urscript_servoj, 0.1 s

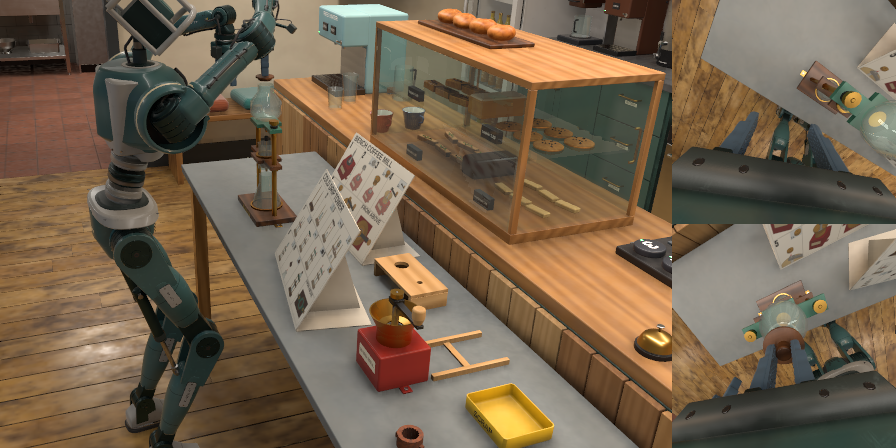R joints 126 -7 -97 58 126 -99 83, 432 91 474, 0 0 -100, -29 -96 0, 20. L joints 124 64 -97 113 -67 105 -114, 373 282 408, 0 0 -100, 24 -97 0, 69. Torso joints 430. Base. Camera -421 -1993 982, 43 80 -42, 89 -46 3
servoj([2.1940, -0.1241, -1.6884, 1.0194, 2.1998, -1.7364, 1.4536]) # right
rq_move(208) # right
servoj([2.1596, 1.1094, -1.6943, 1.9796, -1.1634, 1.8318, -1.9911]) # left
rq_move(95) # left
set_torso([0.430])
set_base([0.000, 0.000, 0.0000])

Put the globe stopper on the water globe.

servoj([2.1901, -0.1262, -1.6899, 1.0182, 2.1971, -1.7334, 1.4528]) # right
rq_move(226) # right
servoj([2.1602, 1.1081, -1.6944, 1.9784, -1.1629, 1.8321, -1.9903]) # left
set_base([0.000, 0.000, 0.0001])
